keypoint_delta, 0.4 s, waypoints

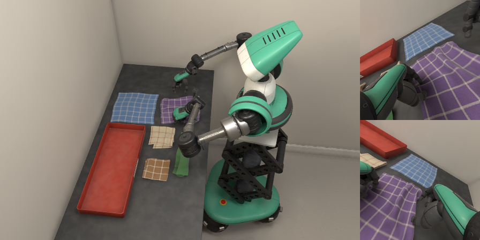R -2 1303 1439, 1 97 -23, -100 2 1, 32, tips 15 15 125, 15 79 126, 6 44 74, -10 41 66, -21 39 60. L -4 1365 1263, 2 98 19, 100 -2 -3, 12, tips 16 -29 123, 16 -67 124, 6 -43 73, -10 -40 65, -21 -39 58. Base. Camera 2229, 0 74 68, 100 0 0

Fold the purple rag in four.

R500500500495500500504500500t499501500i500500500m500500500r500500499l501500499 L500501500489501500512500500t501486497i501514497m500500496r500500496l500500496 B500500500
